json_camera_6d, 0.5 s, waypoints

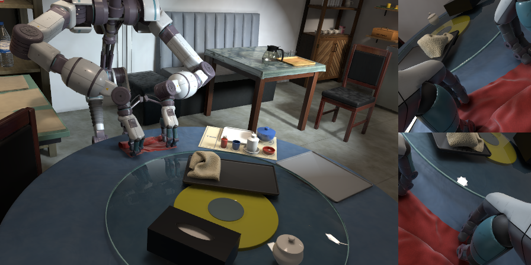R -299 77 1567, -21 77 60, 58 59 -56, 7, tips 21 44 153, 30 71 154, 6 72 154. L -156 43 1670, -12 90 41, -47 -42 78, 36, tips 21 -30 153, 30 -86 154, 6 -86 155. Base. Camera 794, 9 -90 -43
{"right": {"position": [-0.299, 0.077, 1.567], "rotation": [0.790, -0.226, 0.570, 0.575, 0.595, -0.562], "gripper": 0.007, "thumb": [0.021, 0.044, 0.153], "index": [0.030, 0.071, 0.154], "middle": [0.006, 0.072, 0.154]}, "left": {"position": [-0.156, 0.043, 1.670], "rotation": [-0.874, 0.104, -0.475, -0.472, -0.417, 0.777], "gripper": 0.036, "thumb": [0.021, -0.030, 0.153], "index": [0.030, -0.086, 0.154], "middle": [0.006, -0.086, 0.155]}, "base": [0.000, 0.000, 0.000]}

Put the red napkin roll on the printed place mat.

{"right": {"position": [-0.304, 0.075, 1.574], "rotation": [0.789, -0.232, 0.569, 0.593, 0.529, -0.607], "gripper": 0.022, "thumb": [0.021, 0.036, 0.153], "index": [0.030, 0.083, 0.155], "middle": [0.006, 0.079, 0.154]}, "left": {"position": [-0.156, 0.047, 1.672], "rotation": [-0.874, 0.104, -0.475, -0.472, -0.417, 0.777], "gripper": 0.036, "thumb": [0.021, -0.030, 0.154], "index": [0.030, -0.086, 0.154], "middle": [0.006, -0.087, 0.155]}, "base": [0.000, 0.000, 0.000]}
